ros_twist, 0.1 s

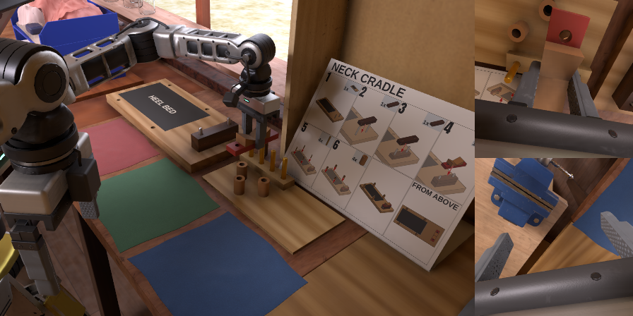R 302 -159 1155, 0 0 -100, 0 100 0, 110. L 498 336 1009, 0 0 -100, -68 73 0, 33. Base. Camera 520 -501 1517, -6 83 -56, 100 8 1

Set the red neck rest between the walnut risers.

right_twist: {linear: {x: 0.000, y: 0.000, z: 0.000}, angular: {x: 0.00, y: 0.00, z: 0.00}}
right_gripper: {position: 0.110}
left_twist: {linear: {x: -0.070, y: 0.086, z: 0.000}, angular: {x: 0.00, y: 0.00, z: 0.00}}
left_gripper: {position: 0.000}
cmd_vel: {linear: {x: 0.000, y: 0.000}, angular: {z: 0.00}}
